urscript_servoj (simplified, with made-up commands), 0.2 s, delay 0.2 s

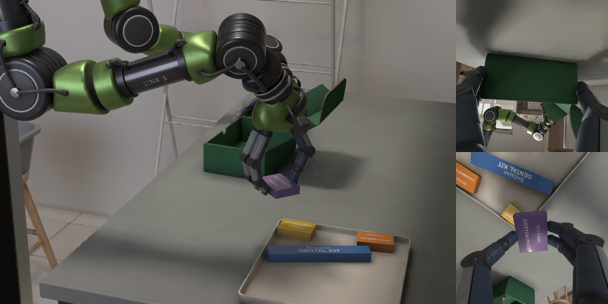R joints -2 7 103 24 -77 143, 553 -162 107, 0 0 -100, -76 -65 0, 39, tips 0 -28 145, 12 28 147, -12 28 147. L joints 39 7 75 65 -86 149, 457 288 40, -9 -83 -56, 99 -11 0, 126, tips 0 74 145, 12 -72 147, -12 -75 145. Torso joints 718. Base. Camera 721 -1247 558, -21 91 -35, 97 23 2
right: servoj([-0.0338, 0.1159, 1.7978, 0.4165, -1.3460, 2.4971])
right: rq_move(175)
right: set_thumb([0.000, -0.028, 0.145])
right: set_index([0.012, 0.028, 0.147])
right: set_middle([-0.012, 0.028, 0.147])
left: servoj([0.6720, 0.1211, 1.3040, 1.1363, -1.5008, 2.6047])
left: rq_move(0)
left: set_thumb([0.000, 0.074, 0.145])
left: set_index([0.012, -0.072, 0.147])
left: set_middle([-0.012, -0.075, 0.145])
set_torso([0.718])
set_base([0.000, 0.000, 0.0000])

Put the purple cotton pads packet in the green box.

right: servoj([-0.2535, 0.0327, 1.8970, 0.4061, -1.3551, 2.5306])
right: rq_move(205)
right: set_thumb([0.000, -0.016, 0.142])
right: set_index([0.012, 0.018, 0.144])
right: set_middle([-0.012, 0.018, 0.144])
left: servoj([0.6721, 0.1218, 1.3023, 1.1373, -1.5004, 2.6030])
left: rq_move(21)
left: set_thumb([0.000, 0.062, 0.148])
left: set_index([0.012, -0.059, 0.150])
left: set_middle([-0.012, -0.069, 0.147])
set_base([0.000, 0.000, -0.0002])
